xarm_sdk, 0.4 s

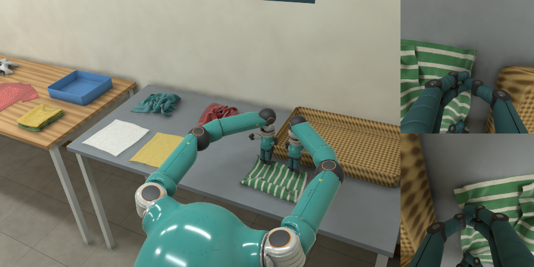R 660 -77 34, 5 1 -100, -100 -1 -5, 0, tips 0 2 141, 12 2 143, -12 0 143. L 667 49 34, 5 0 -100, 100 1 5, 0, tips 0 3 142, 12 -5 144, -12 -4 144. Base. Camera -627 -489 1153, 68 47 -56, 50 -86 -10
right.set_servo_cartesian([660.4, -76.7, 34.0, -177.1, 0.7, -89.6])
right.set_gripper_position(0)
right.move_thumb(0.0, 2.3, 140.7)
right.move_index(11.5, 2.3, 143.2)
right.move_middle(-11.5, 0.1, 143.3)
left.set_servo_cartesian([666.8, 48.9, 34.5, 176.9, 0.1, 90.7])
left.set_gripper_position(0)
left.move_thumb(0.0, 3.1, 142.4)
left.move_index(11.5, -4.7, 144.3)
left.move_middle(-11.5, -3.8, 144.1)
base.move(0.0, 0.0, 0.0)

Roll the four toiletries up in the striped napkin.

right.set_servo_cartesian([643.1, -76.9, 58.9, -174.4, 0.8, -89.5])
right.move_thumb(0.0, 15.6, 132.1)
right.move_index(11.5, -9.3, 137.3)
right.move_middle(-11.5, -11.5, 137.1)
left.set_servo_cartesian([649.3, 48.5, 58.3, 174.2, 0.1, 90.7])
left.move_thumb(0.0, -13.8, 131.5)
left.move_index(11.5, 9.8, 137.2)
left.move_middle(-11.5, 8.5, 137.9)
